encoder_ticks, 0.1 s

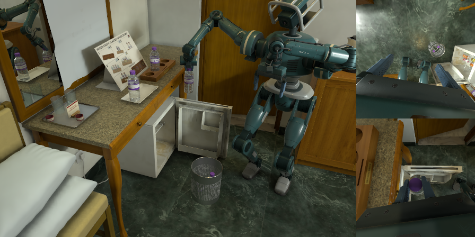R joints 38 118 -65 114 -96 90 -30, 143 -603 823, -47 -30 -83, -54 84 1, 30. L joints 115 23 -95 84 112 -97 62, 474 81 993, 0 0 -100, 0 -100 0, 110. Torso joints 259. Base. Camera 1659 496 1580, -67 -53 -53, -62 79 0
2484,3386,1303,3342,954,3068,1704,30,3353,2312,971,3006,3324,940,2749,110,259,0,0,2048

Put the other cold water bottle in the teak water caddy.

2505,3467,1370,3357,976,3102,1570,15,3353,2312,971,3007,3324,940,2749,110,259,0,0,2048
